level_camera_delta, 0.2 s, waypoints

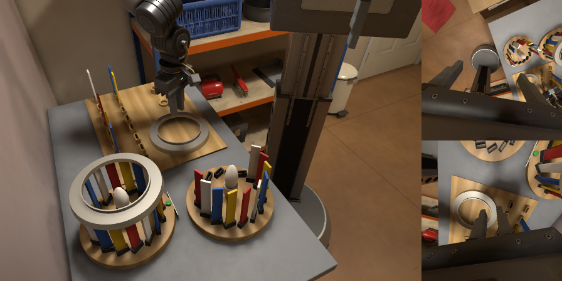R -95 530 704, 0 100 0, -55 0 -83, 20. L 288 214 460, 0 100 0, -99 0 14, 110. Base. Camera 759, 0 68 73, 100 0 0

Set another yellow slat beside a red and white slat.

R454496547500511500500 L500500500500500500500 B500500500
